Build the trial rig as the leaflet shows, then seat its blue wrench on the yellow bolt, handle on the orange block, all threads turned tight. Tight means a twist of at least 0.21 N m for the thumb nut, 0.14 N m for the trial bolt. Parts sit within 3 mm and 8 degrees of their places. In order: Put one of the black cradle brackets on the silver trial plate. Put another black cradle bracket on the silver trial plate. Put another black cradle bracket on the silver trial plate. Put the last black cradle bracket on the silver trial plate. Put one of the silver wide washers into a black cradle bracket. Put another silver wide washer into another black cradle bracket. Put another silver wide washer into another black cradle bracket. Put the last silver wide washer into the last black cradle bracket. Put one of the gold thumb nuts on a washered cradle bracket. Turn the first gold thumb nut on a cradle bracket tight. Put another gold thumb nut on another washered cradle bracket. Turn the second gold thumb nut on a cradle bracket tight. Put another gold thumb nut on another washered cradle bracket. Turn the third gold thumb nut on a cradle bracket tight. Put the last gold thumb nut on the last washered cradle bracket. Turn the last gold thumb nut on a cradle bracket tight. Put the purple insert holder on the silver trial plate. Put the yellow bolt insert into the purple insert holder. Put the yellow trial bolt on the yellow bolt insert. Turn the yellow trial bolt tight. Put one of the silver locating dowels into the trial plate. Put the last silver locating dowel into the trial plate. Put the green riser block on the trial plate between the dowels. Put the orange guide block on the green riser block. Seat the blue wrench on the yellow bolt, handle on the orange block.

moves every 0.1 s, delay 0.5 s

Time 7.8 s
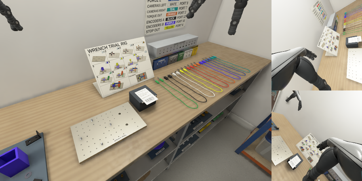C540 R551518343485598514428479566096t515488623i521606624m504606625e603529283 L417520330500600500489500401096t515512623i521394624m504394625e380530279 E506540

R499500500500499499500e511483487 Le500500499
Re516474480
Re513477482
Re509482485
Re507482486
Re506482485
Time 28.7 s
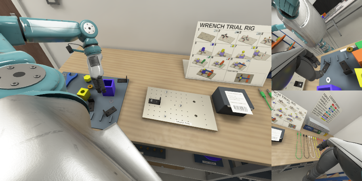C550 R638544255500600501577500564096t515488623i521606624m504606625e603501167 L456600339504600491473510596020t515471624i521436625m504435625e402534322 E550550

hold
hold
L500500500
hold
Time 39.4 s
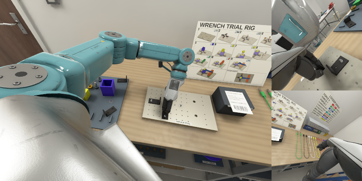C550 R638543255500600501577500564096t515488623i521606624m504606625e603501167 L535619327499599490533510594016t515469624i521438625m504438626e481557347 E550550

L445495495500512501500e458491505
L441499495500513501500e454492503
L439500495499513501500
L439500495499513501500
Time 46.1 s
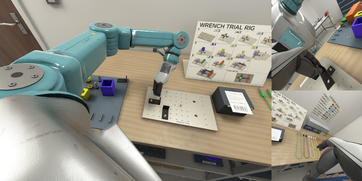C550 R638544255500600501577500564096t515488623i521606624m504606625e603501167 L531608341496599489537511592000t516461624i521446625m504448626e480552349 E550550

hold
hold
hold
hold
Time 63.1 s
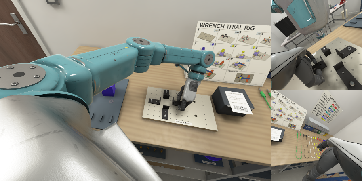C550 R638544255500600501577500564096t515488623i521606624m504606625e603501167 L552622333479598505516498599013t518472606i518434608m506455564e505558335 E550550

L500503500499500500500
L500506500498500500500
L500508500498501500500
L500507500
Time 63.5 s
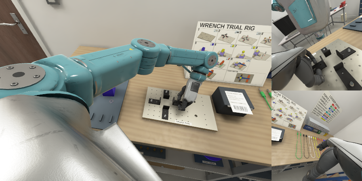C550 R638544255500600501577500564096t515488623i521606624m504606625e603501167 L552622333476597507517497599013t518472606i518434608m506455564e506558334 E550550

L499507500
L499506500
L500504500
hold
hold
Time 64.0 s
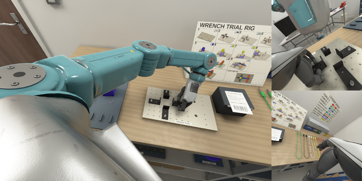C550 R638544255500600501577500564096t515488623i521606624m504606625e603501167 L552624333476597505518500598013t518472606i518434608m506455564e508559333 E550550

Lt500496498i501505498m500500499
Lt500498500i500502500
Lt500501500i500499500m500500501
Lt500502500i500498500m500500501
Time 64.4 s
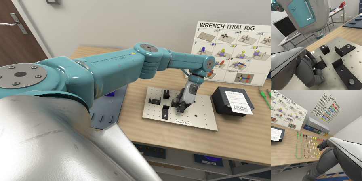C550 R638544255500600501577500564096t515488623i521606624m504606625e603501167 L552626333476597505518500598013t518472606i518434608m506455564e508560332 E550550

Lt500503500i500497500
Lt500503500i500497500
Lt499505500i499495500m500501504
Lm500500506
Lt499503500m500500506
Lm500500506
hold
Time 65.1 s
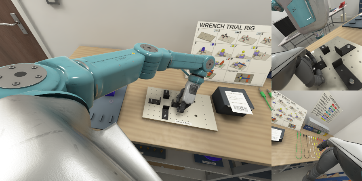C550 R638544255500600501577500564096t515488623i521606624m504606625e603501167 L552627333476597505518500598016t518475606i518431608m506455564e508560332 E550550

Lm500501503
L500499500
Lm500500501
L500498500
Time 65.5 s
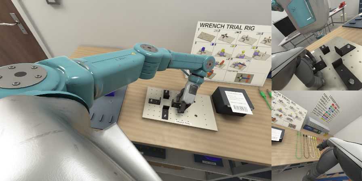C550 R638544255500600501577500564096t515488623i521606624m504606625e603501167 L552627333476597505518500598023t517479606i517427608m506456570e508560332 E550550

hold
hold
hold
L500489500
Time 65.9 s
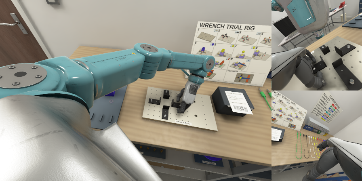C550 R638544255500600501577500564096t515488623i521606624m504606625e603501167 L552626333476597505518500598022t517479606i517427608m506457574e508560332 E550550

L500475501500499500500
L498459502500498500500e488478516
L495451502500495500500e481474520
L485454507500484499500
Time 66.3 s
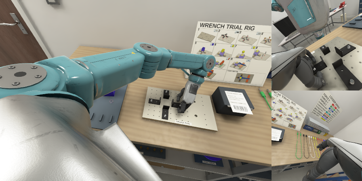C550 R638544255500600501577500564096t515488623i521606624m504606625e603501167 L552626333476597505518500598023t517479606i517427608m506456574e508560332 E550550

L474465512500474499500
L468480515499468499500
L466492515499467498500
L466499516500466498500e433497514
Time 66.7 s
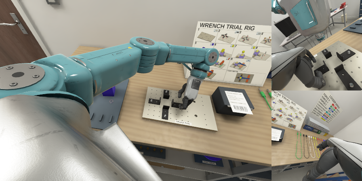C550 R638544255500600501577500564096t515488623i521606624m504606625e603501167 L551613333477597505516499599023t517479606i517427608m506456574e503552339 E550550

L466500516500466499500e433493507
L465500516500466499500
L463500515501467498500
L463500516501467498500
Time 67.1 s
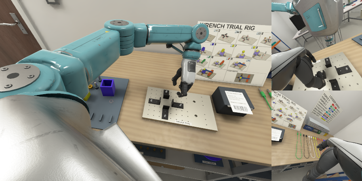C550 R638543255500600501577500564096t515488623i521606624m504606625e603501167 L540601337478598496478499597023t517479606i517427608m506456574e477549350 E550550

L462500516501467499500
L461500517502467499500
L459500517502467499500
L457500518502467499500
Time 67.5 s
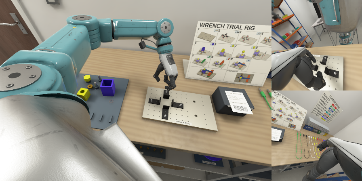C550 R638544255500600501577500564096t515488623i521606624m504606625e603501167 L526600344485598488433499575023t517479606i517427608m506456574e448546351 E550550

L454500519503467500500
L451500521503467500500
L447500522503468500500e463484461
L444500523503469501500e467486460
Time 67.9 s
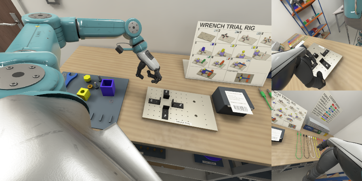C550 R638544255500600501577500564096t515488623i521606624m504606625e603501167 L510600351494599485406499534023t517479606i517427608m506456574e423541341 E550550

L442500524503471501500
L441500525503474501500
L440500525503477502500
L441500525503481503500
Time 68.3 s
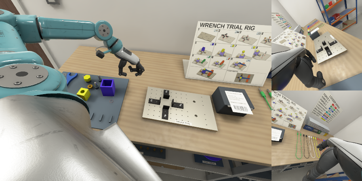C550 R638544255500600501577500564096t515488623i521606624m504606625e603501167 L490600359502599488401500485023t517479606i517427608m506456574e405534326 E550550

L441500525503484503500
L441500525503487502500
L442502525503489502500
L446513523502491503500
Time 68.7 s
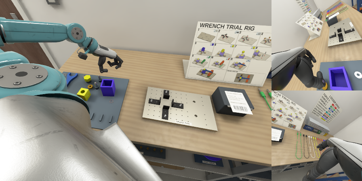C550 R638544255500600501577500564096t515488623i521606624m504606625e603501167 L465601370505600493415500447023t517479606i517427608m506456574e395529311 E550550

L454527519502493503500
L472539512501496502500
L489545505501498501500
L499538501
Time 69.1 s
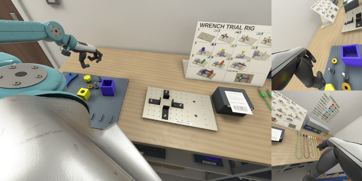C550 R638544255500600501577500564096t515488623i521606624m504606625e603501167 L440601381503600498430500429023t517479606i517427608m506456574e392530305 E550550

L501525500
L500512500
hold
hold
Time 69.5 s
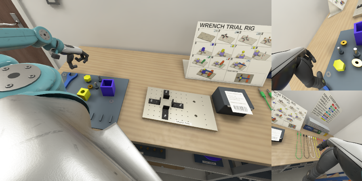C550 R638544255500600501577500564096t515488623i521606624m504606625e603501167 L424613388500600500436500423023t517479606i517427608m506456574e393537308 E550550

hold
L500509499t500499500i500501499
L499516497t500497500i500504499m500500499
L499516498t500499500i500501500m500500501
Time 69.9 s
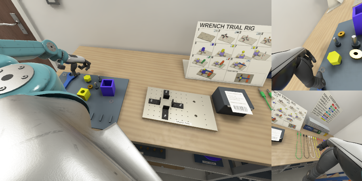C550 R638544255500600501577500564096t515488623i521606624m504606625e603501167 L424623388500600500436500423023t517479606i517427608m506456574e394540309 E550550

L500512499t500497500i500502500m500500499
L500507500t500499500m500500501
Li500502500m500500499
L499501500499500500500i500500501m500500501
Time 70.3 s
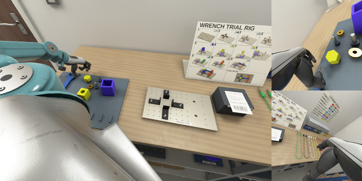C550 R638544255500600501577500564096t515488623i521606624m504606625e603501167 L423626387500600500436500423021t517479606i517428607m506456574e394542310 E550550

Li500499501
hold
hold
Lt501495500i500504501
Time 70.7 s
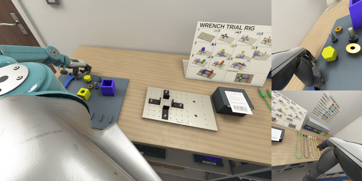C550 R638544255500600501577500564096t515488623i521606624m504606625e603501167 L423629387500600501436500423018t517477606i517430607m506456574e394544311 E550550

hold
Li500505500
Lt500498500i500505500
Li501505500
Lt500499500i501505500
L500501499t500498500i500505500
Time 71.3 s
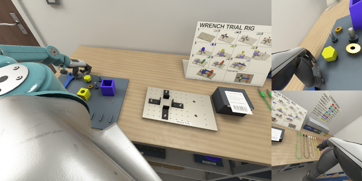C550 R638544255500600501577500564096t515488623i521606624m504606625e603501167 L423629387500600500436500423016t517475606i517431608m506456575e394544311 E550550

Lt500497500i500505500
Li500502500
Lt500499499m500500499
Lt501497498i501503498m500500497
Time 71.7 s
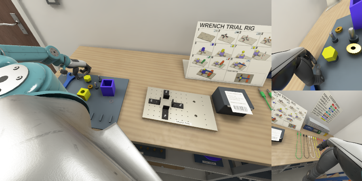C550 R638544255500600501577500564096t515488623i521606624m504606625e603501167 L423629387500600500436500423010t517471606i518436607m506456575e394544311 E550550

hold
Li501504498m500500497
Lm500500497
Lm500500497
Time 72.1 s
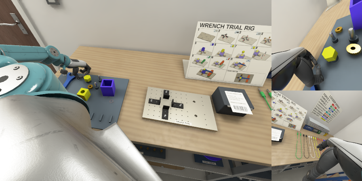C550 R638544255500600501577500564096t515488623i521606624m504606625e603501167 L423629387500600500436500423008t517470607i518438608m506456575e394544311 E550550

Lm500500497
hold
L500499499m500500497
L500495499
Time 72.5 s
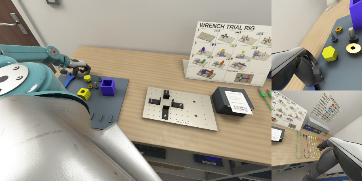C550 R638544255500600501577500564096t515488623i521606624m504606625e603501167 L423629387500600500436500423008t518470607i518438607m506456571e394544311 E550550

L500490500
L500486501m500499498
L500478500
L500467500
L509460497500502500500
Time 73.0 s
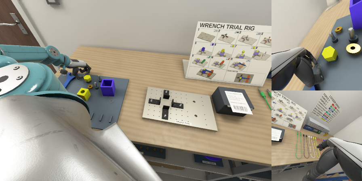C550 R638544255500600501577500564096t515488623i521606624m504606625e603501167 L423629387500600500436500423008t518470607i518438608m506456567e394543310 E550550

L526460493500505500500
L543470489500508500500
L554486485500511500500
L561497483500513500500
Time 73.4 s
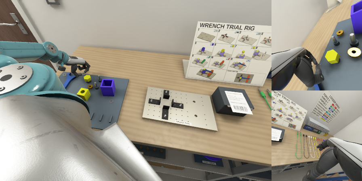C550 R638544255500600501577500564096t515488623i521606624m504606625e603501167 L423621387500600500436500423008t518470607i518438608m506455565e393538308 E550550

L563500482500513500500
L563500482499512499500e512501522
L563500482499512499500e514506524
L563500482500513499500
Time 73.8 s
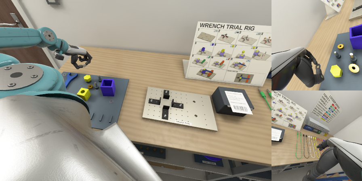C550 R638544255500600501577500564096t515488623i521606624m504606625e603501168 L436606384499600500430500429008t518470607i518438608m506455564e393530308 E550550

L563501482500513500500t499497498
L563500483500512500500
L562500483500512500500
L562500482500513499500
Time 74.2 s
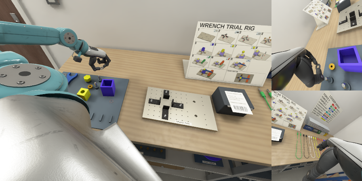C550 R638544255500600501577500564096t515488623i521606624m504606625e603501167 L463606376500600500418500443008t518470607i518438608m506455564e399529317 E550550

L562500482500513499500
L562500482500512500500
L563500483500512500500e547520528
L562502483500512499500e552515525
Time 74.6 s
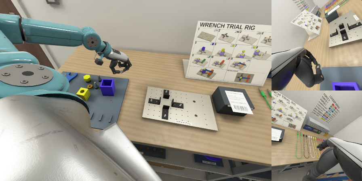C550 R638543255500600501577500564096t515488623i521606624m504606625e603501167 L490606368499600500409499459008t518470606i518438608m506455564e409534330 E550550

L561506483500512499500e553516520
L550518485501510500500e546519513
L531534490500507500500e532519506
L513538496500503499500
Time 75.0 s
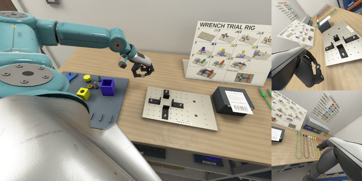C550 R638543255500600501577500564096t515488623i521606624m504606625e603501167 L516606360499600500403499477008t518469606i518438608m506455564e426544343 E550550

L503531499
L500518500
L499508500
hold
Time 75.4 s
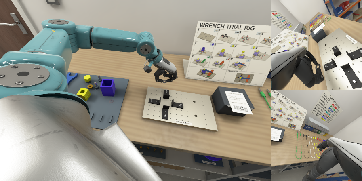C550 R638544255500600501577500564096t515488623i521606624m504606625e603501167 L539612354499600500400499493008t518469606i518438608m506455564e446551349 E550550

hold
L500500501
hold
hold
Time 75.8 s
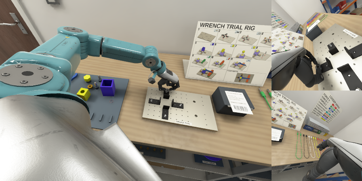C550 R638544255500600501577500564096t515488623i521606624m504606625e603501167 L542622353500600500400500494008t518469606i518438608m506455564e448555349 E550550

hold
L500502500
L499505500
L499507500
L500506500
L500504500
